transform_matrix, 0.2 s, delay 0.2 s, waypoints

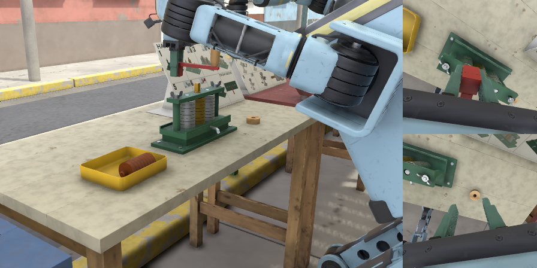R 537 -212 1047, -1 0 -100, 45 -89 -1, 46. L 588 63 1012, 5 1 -100, 26 -97 0, 28. Base. Camera -99 1039 1201, 50 -81 -30, -85 -53 1
right matrix: 0.894 0.447 -0.005 0.537 0.447 -0.894 0.004 -0.212 -0.003 -0.006 -1.000 1.047; gripper: 0.046
left matrix: 0.965 0.258 0.049 0.588 0.258 -0.966 0.013 0.063 0.051 0.000 -0.999 1.012; gripper: 0.028
base: 0.000 0.000 0.000

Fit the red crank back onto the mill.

right matrix: 0.893 0.450 0.003 0.537 0.450 -0.893 0.000 -0.211 0.003 0.001 -1.000 1.047
left matrix: 0.993 0.113 0.024 0.568 0.112 -0.994 0.004 0.036 0.024 -0.002 -1.000 1.010; gripper: 0.015
base: -0.001 0.000 0.000
